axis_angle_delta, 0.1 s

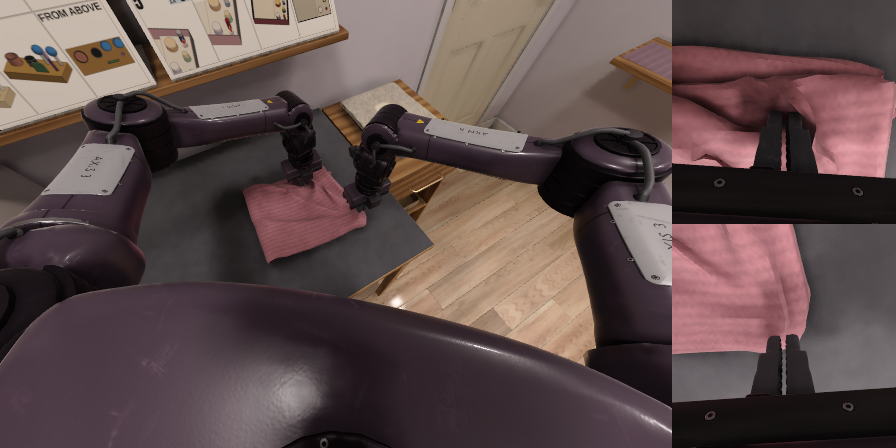R 487 14 80, 8 6 -99, 63 -77 0, 4. L 579 216 31, 14 11 -98, 63 -78 0, 4. Base. Head 11 62. Camera 120 14 658, 46 9 -88, 20 -98 0

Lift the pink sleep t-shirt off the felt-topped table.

right position: -0.2 -0.1 0.1; rotation: 0.82 -0.47 -0.32 0.1; gripper: 0.7
left position: 1.6 -0.8 0.0; rotation: 0.14 -0.99 -0.06 0.2; gripper: 0.7
base: 0.0 0.0 0.0
